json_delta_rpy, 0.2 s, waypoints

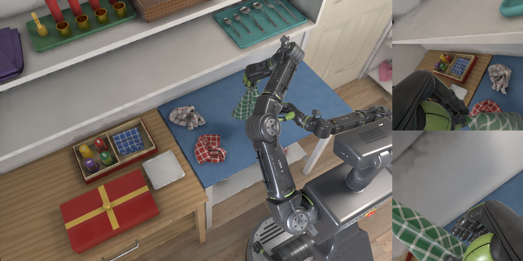R 475 -32 1028, 46 85 -24, 88 -48 0, 30, tips 15 26 124, 21 70 125, 4 71 125, -13 71 122, -28 74 110. L 540 58 1215, 4 6 -100, -58 -81 -8, 0, tips 14 -40 125, 23 -51 126, 4 -50 126, -13 -47 121, -27 -49 109. Base. Camera -128 622 2206, 49 -23 -84, -47 -88 -4

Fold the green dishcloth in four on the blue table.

{"right": {"position": {"x": 5.4, "y": 12.4, "z": -3.1}, "rotation": {"roll": 0.0, "pitch": -0.2, "yaw": 0.7}, "grip": 0.33, "thumb": {"thumb_x": -0.1, "thumb_y": -2.7, "thumb_z": -0.3}, "index": {"index_x": 0.0, "index_y": -0.2, "index_z": -0.2}, "middle": {"middle_x": 0.0, "middle_y": 0.1, "middle_z": 0.2}, "ring": {"ring_x": 0.0, "ring_y": -0.1, "ring_z": 0.0}, "little": {"little_x": 0.1, "little_y": 0.7, "little_z": 0.0}}, "left": {"position": {"x": -0.1, "y": 0.0, "z": 0.1}, "thumb": {"thumb_x": 2.2, "thumb_y": -15.7, "thumb_z": -5.4}, "index": {"index_x": -2.1, "index_y": 10.1, "index_z": -3.9}, "middle": {"middle_x": 0.3, "middle_y": 3.9, "middle_z": -2.0}, "ring": {"ring_x": 0.0, "ring_y": 0.2, "ring_z": -0.1}, "little": {"little_x": 0.1, "little_y": 0.0, "little_z": 0.0}}, "base": {"forward": 0.0, "left": 0.1, "turn_left": 0.0}}
